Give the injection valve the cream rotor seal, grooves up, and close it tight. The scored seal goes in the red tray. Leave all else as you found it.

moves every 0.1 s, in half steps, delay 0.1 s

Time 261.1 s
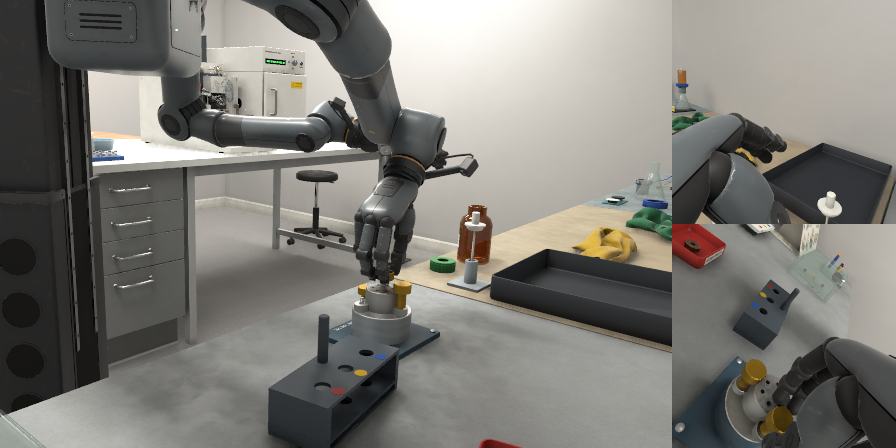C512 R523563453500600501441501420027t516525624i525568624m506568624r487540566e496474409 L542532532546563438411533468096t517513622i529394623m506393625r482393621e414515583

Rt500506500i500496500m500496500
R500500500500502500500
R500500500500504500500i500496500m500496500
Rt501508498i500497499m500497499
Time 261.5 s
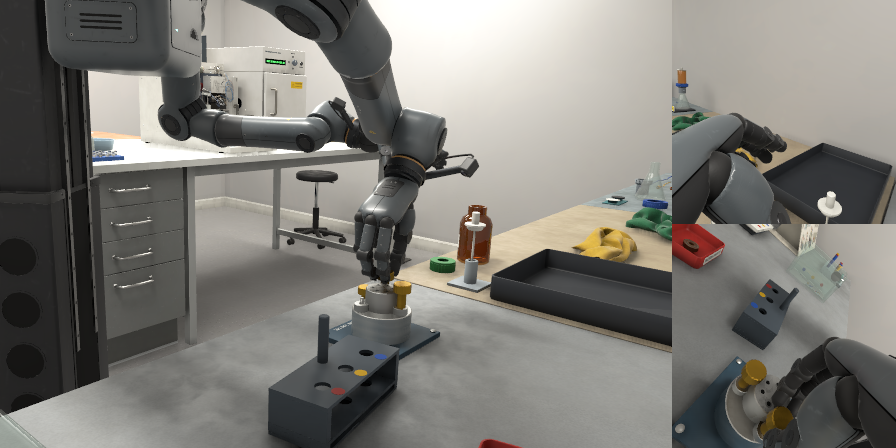C512 R523563453500600501440501420020t516529624i525565624m506566624r487540566e496474409 L542532532546563438411533468096t517513622i529394623m506393625r482393621e414515583

R500500500500522500500t503526490i499489496m500489495r500500498
R499500498502560499500t506539480i498481493m500482491r500500497
R497500497502592499500t505536483i499483494e490506482
R497500497500606500500i499482493m500482492r500500497
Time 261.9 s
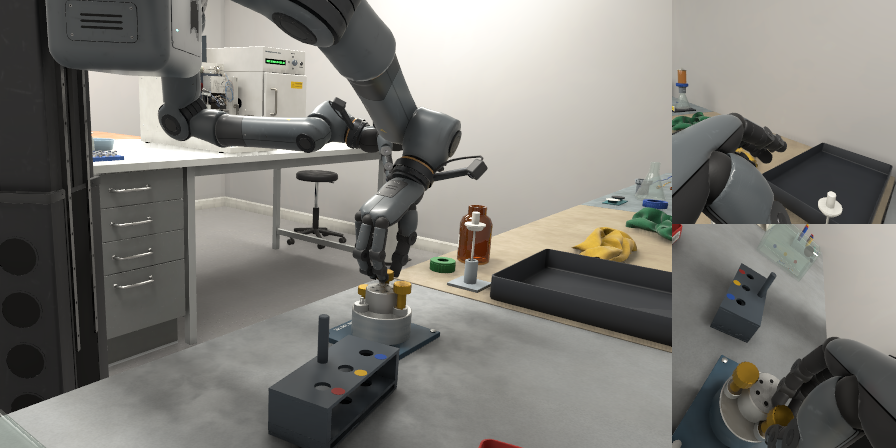C512 R523563453501600501418501442015t517532623i525564624m506565624r487540564e495475408 L542532533546563438411533468096t517513622i529394623m506393625r482393621e414515583

R496498498500610500500t504532485i499483494m500483493r500500497
R496498498500608500500t504529487i499485495m500486494
R496500498503608500500t503524491i499488497m500488496r500500497e463500439
R496500501502610499500t503519493i499491497m500491496
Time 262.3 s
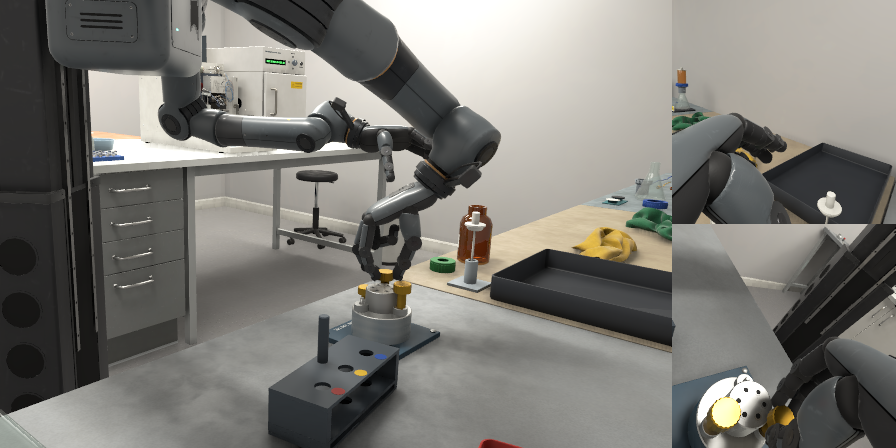C512 R523563453501600500402501521015t516532623i525563624m506564624r487540561e490477400 L542532532546563438411533468096t517513622i529394623m506393625r482393621e414515583

R496500501502610499500t502516495i499493498m500492497r500501497
R496500501502610499500t502512496i500494498m500494498
R498500501502610499500r500501498e440478433
R498500501500610500500t502516495i499493498m500492497r500501499
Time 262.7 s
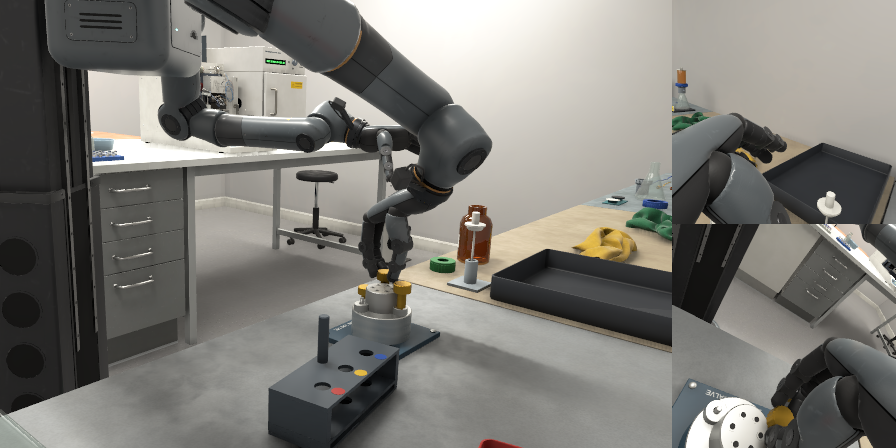C512 R523563453501600500450501587017t517531623i525564624m506565624r487541558e479476385 L542532532546563438411533468096t517513622i529394623m506393625r482393621e414515583

R500500500500602500500t502521493i499490497m500490496r500501499
R500500500502584499500t503528489i499486495m500486494r500501499
R498500501502572499500t503529488e452502472
R500500503502570499500t503527489e439536479
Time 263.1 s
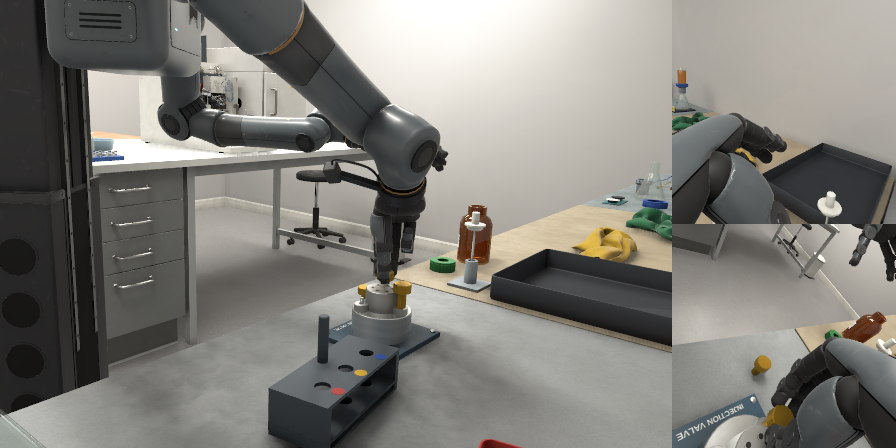C512 R522563453500600500519500598016t517532623i525564624m506564624r486543557e468470375 L542532532546563438411533468096t517513622i529394623m506393625r482393621e414515583

R500500506502570499500t502524491i499488496m500488495e423568487
R501500504500572497500t503526490m500487495
R501500504499578498500t503525490m500488495
R502500506500592500500t503523492i499490497m500489496
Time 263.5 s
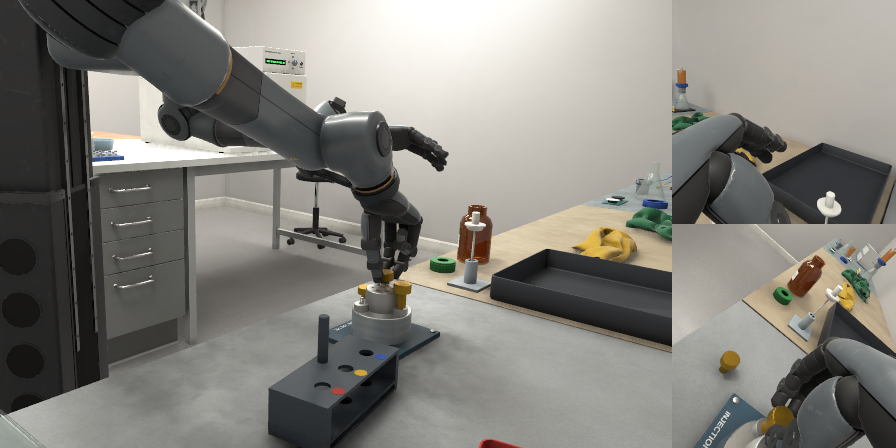C512 R522563453501600500566500575016t516531623i525563624m506564624r486543556e452482372 L542532532546563438411533468096t517513622i529394623m506393625r482393621e414515583

R503500503502606499500t503521493i499491498m500490496
R504498502500612497500t503520493i499492498
R504500502499612498500t503518494m500491497
R504500502497612500500t502516495i499493498m500492497
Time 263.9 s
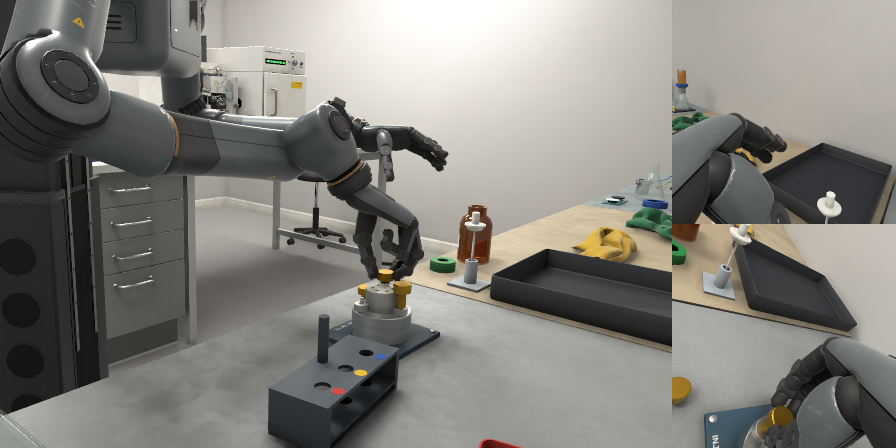C512 R522563453501600501600499506016t516531623i525564624m506564624r486543556e435506384 L542532532546563438411533468096t517513622i529394623m506393625r482393621e414515583

R506498500498612501500t501515495i500494498m500493497e504570624
R504500499498612501500t501514496
R504500499498612501500e530540627
R503498500498610501500t502518494e547524615
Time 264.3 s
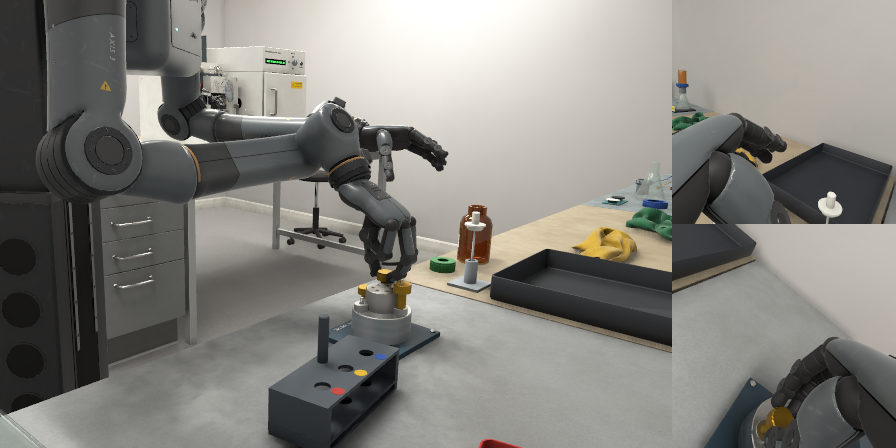C512 R523563453501600501571500429017t516530623i525563624m506564624r486543556e433522410 L542532533546563438411533468096t517513622i529394623m506393625r482393621e413515583

R501498502498596501500t502522493i499493498m500492497
R500498500497556503500t503523492i499492497m500491496
R498498501t503525491i499490497m500489496
Rt504523492
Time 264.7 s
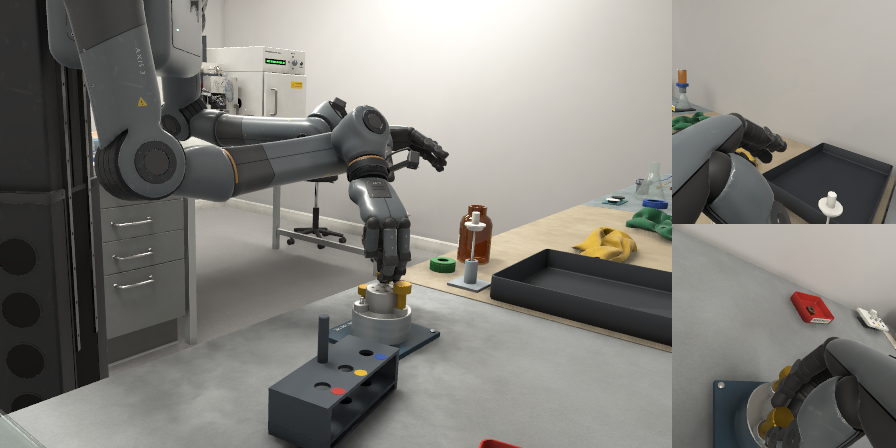C512 R523563453501600500523500403016t516531623i525563624m506564624r486543556e440525430 L542532533546563438411533468096t517513622i529394623m506393625r482393621e413515583

Ri499491497
Rt502515495i500494498m500493497
Rt500504499i500499499m500499499
R500498500500496500500t499500500i500501500m500501500
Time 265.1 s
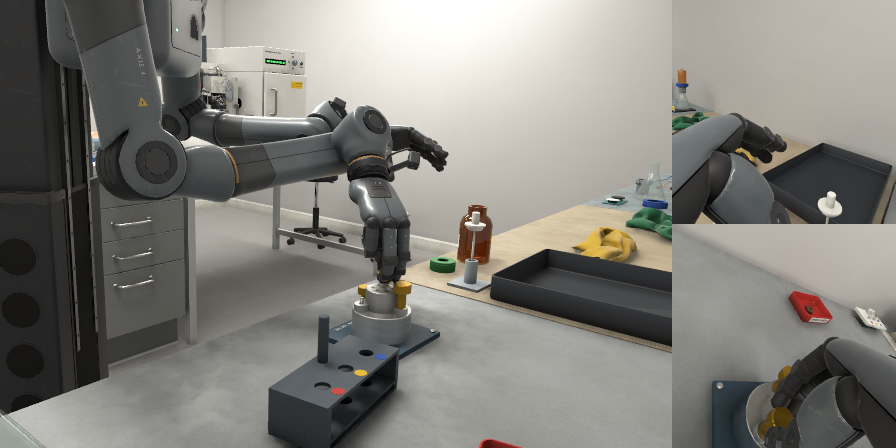C512 R523563453501600500523500403016t516530623i525563624m506564624r486543556e441525430 L542532532546563438411533468096t517513622i529394623m506393625r482393621e413515583

R500498500500492500500t499499500i500501500m500502500
R498500501501476502500t500499500i500502500m500502500
R498500501501438502500t500498500i500503500m500503500e483494428
R498500501500404500500
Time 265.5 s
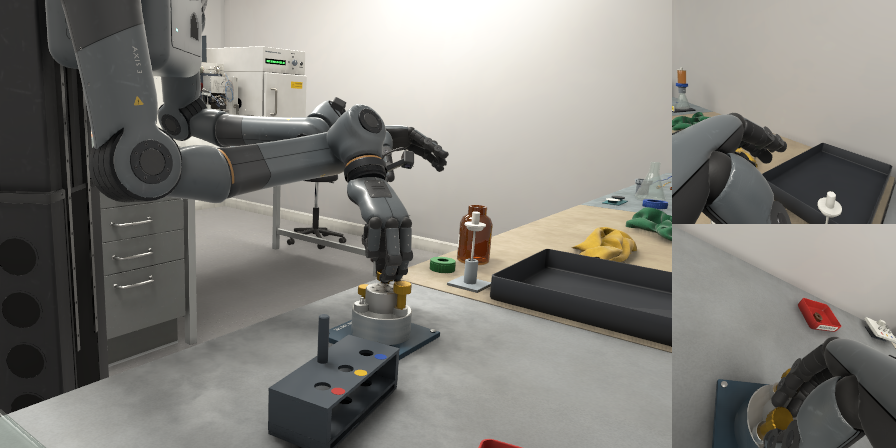C512 R523563453500600500537500407021t516528624i525565624m506566624r486543556e440525428 L542532532546563438411533468096t517513622i529394623m506393625r482393621e414515583

R496500498500392500500i500501500
R496500498500390500500m500499500e478452374
R496500501500388500500t500500499m500499500
R498500501501388502500
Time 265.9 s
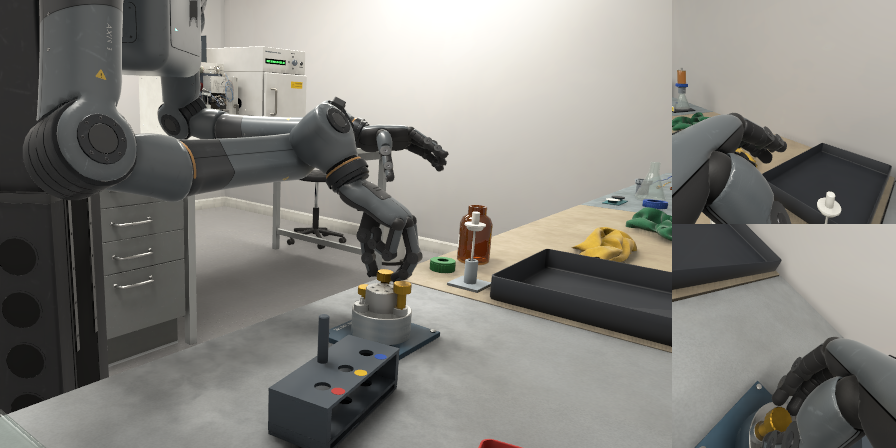C512 R523563452501600499593499462024t516526624i525567624m506568624r486543556e434519403 L542532532546563438411533468096t517513622i529394623m506393625r482393621e414515583

R498500501501388502500t500499500r500500501e522410391
R497500500500388500500i500501500m500501500r500499505
R497500500501388502500
R500498500501394502500t501500500r500499505
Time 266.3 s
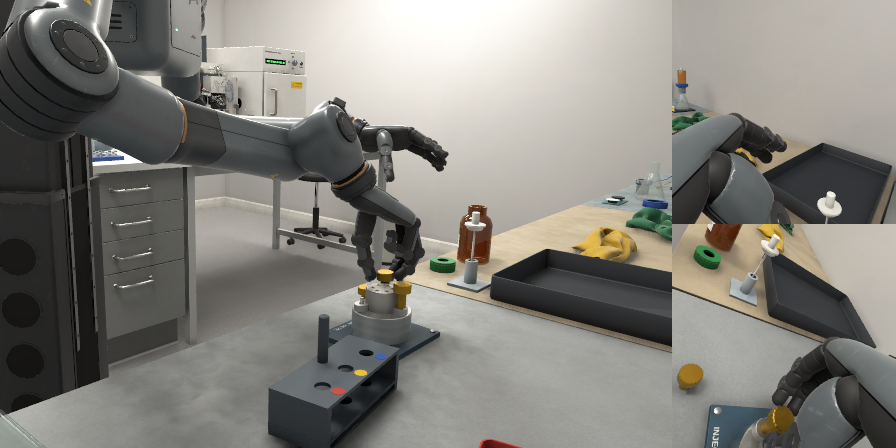C512 R522563453501600498590500545025t516525623i525567624m506568624r487542559e439500380 L542532532546563438411533468096t517513622i529394623m506393625r482393621e414515583

R503498497503412500500t501500500i500501501r500499505
R503498495503426500500r500499505
R503498495501430502500
R503498495500432503500
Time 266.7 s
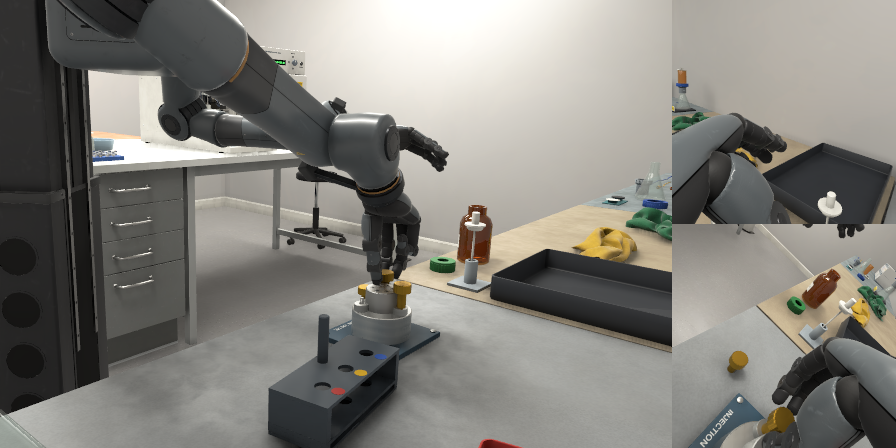C512 R522563453502600500544500590026t517525623i525568625m506568624r487541565e456478372 L542532532546563438411533468096t517513622i529394623m506393625r482393621e413515583

R503498497500430503500
R501498502501426502500r500500501
R501498502501412502500
R501496502498398501500
